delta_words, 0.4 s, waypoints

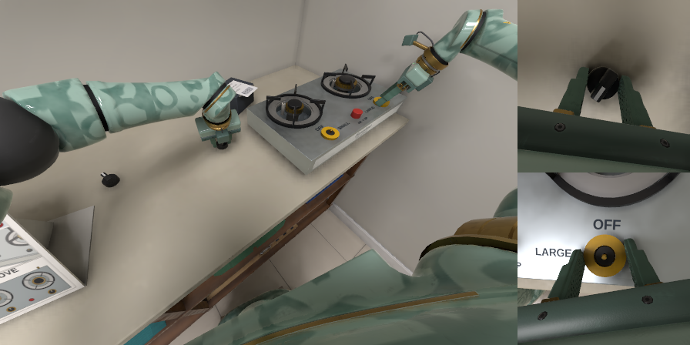R 418 314 546, -33 91 25, 62 1 78, 48. L -121 388 416, -13 93 34, 93 0 37, 36. Base. Camera 406, 0 80 60, 100 0 0

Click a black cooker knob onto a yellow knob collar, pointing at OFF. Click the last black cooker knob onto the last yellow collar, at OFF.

R down 2 away 1 open 15 L right 0 close 12 B500500500
